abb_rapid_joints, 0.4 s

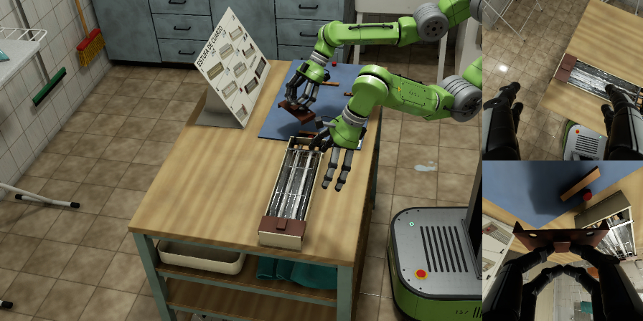R joints -5 -24 71 47 46 -70 -113, 596 -55 148, 52 43 -74, -65 76 -1, 21, tips 18 -19 147, 18 18 147, -18 8 143, -18 -5 143. L joints 30 -23 74 73 51 -123 118, 504 399 274, 43 8 -90, 21 -98 1, 126, tips 18 74 147, 18 -74 147, -18 -74 147, -18 74 147. Torso joints 784. Base. Camera 527 1486 1246, 13 -75 -65, -99 -9 -10
T_ROB_R: MoveAbsJ [-5.0,-24.1,71.4,46.7,46.0,-70.5,-112.8], vmax, fine, tool0;
T_ROB_R: g_MoveTo 20.8;
T_ROB_R: Set_thumb [18.4,-18.9,146.5];
T_ROB_R: Set_index [18.4,18.0,146.7];
T_ROB_R: Set_middle [-18.4,8.0,142.9];
T_ROB_R: Set_ring [-18.4,-5.5,142.9];
T_ROB_L: MoveAbsJ [30.0,-22.6,74.2,72.6,51.3,-123.2,118.5], vmax, fine, tool0;
T_ROB_L: g_MoveTo 126.1;
T_ROB_L: Set_thumb [18.4,74.0,146.6];
T_ROB_L: Set_index [18.4,-74.1,146.5];
T_ROB_L: Set_middle [-18.4,-74.1,146.5];
T_ROB_L: Set_ring [-18.4,74.1,146.5];
Set_torso [784.1];
Set_base [0.0,0.0,0.0];

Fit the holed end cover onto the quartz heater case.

T_ROB_R: MoveAbsJ [-8.8,-9.9,64.3,37.4,63.5,-86.4,-131.9], vmax, fine, tool0;
T_ROB_R: g_MoveTo 6.4;
T_ROB_R: Set_thumb [18.4,-8.4,143.1];
T_ROB_R: Set_index [17.4,3.2,141.0];
T_ROB_R: Set_middle [-18.4,6.3,141.5];
T_ROB_R: Set_ring [-18.4,-3.5,141.4];
Set_base [0.0,-0.1,0.0];
